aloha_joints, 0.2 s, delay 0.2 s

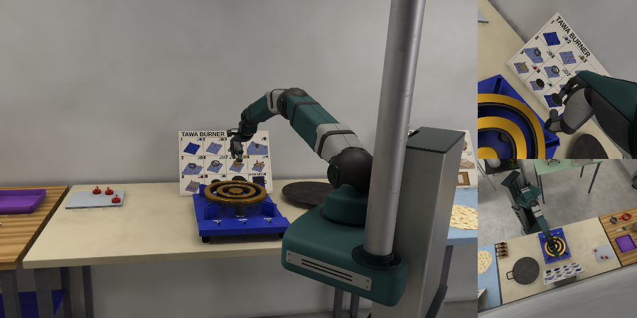R joints 35 64 47 31 0, 708 -441 1009, 2 -1 -100, 81 -58 2, 17, tips 17 24 107, 17 69 108, 6 44 74. Torso joints 708. Base. Camera -253 909 1464, 55 -79 -26, -81 -58 3
[0.617, 1.115, 0.824, 0.534, 0.001, 0.18, 0.017, 0.024, 0.107, 0.017, 0.069, 0.108, 0.006, 0.044, 0.074, 0.708, 0.000, 0.000, 0.000]

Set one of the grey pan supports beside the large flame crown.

[0.620, 1.114, 0.825, 0.533, 0.000, 0.18, 0.017, 0.024, 0.106, 0.017, 0.070, 0.108, 0.006, 0.044, 0.074, 0.708, 0.005, 0.000, -0.171]
